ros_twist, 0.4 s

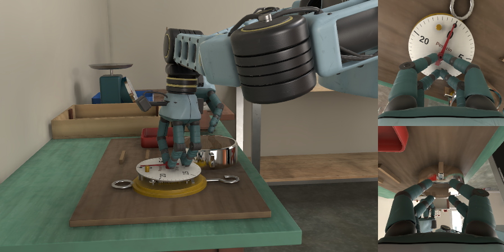R 368 -208 82, -1 62 -79, -100 -2 0, 30, tips 19 -23 131, 19 23 131, -19 23 131, -19 -23 131. L 442 7 59, 8 4 -100, 42 -91 0, 6, tips 18 10 130, 19 -12 130, -19 -6 130, -19 3 130. Base. Camera 472 781 290, -7 -98 -21, -100 7 -2

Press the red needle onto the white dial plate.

right_twist: {linear: {x: 0.000, y: 0.000, z: 0.000}, angular: {x: 0.00, y: 0.00, z: 0.00}}
right_gripper: {position: 0.030}
right_thumb: {thumb_x: 0.000, thumb_y: 0.000, thumb_z: 0.000}
right_index: {index_x: 0.000, index_y: 0.000, index_z: 0.000}
right_middle: {middle_x: 0.000, middle_y: 0.000, middle_z: 0.000}
right_ring: {ring_x: 0.000, ring_y: 0.000, ring_z: 0.000}
left_twist: {linear: {x: 0.000, y: 0.000, z: 0.002}, angular: {x: 0.06, y: -0.13, z: 0.00}}
left_gripper: {position: 0.000}
left_thumb: {thumb_x: 0.000, thumb_y: 0.000, thumb_z: 0.000}
left_index: {index_x: -0.003, index_y: 0.001, index_z: -0.001}
left_middle: {middle_x: 0.000, middle_y: 0.000, middle_z: 0.000}
left_ring: {ring_x: 0.000, ring_y: 0.000, ring_z: 0.000}
cmd_vel: {linear: {x: 0.000, y: 0.000}, angular: {z: 0.000}}
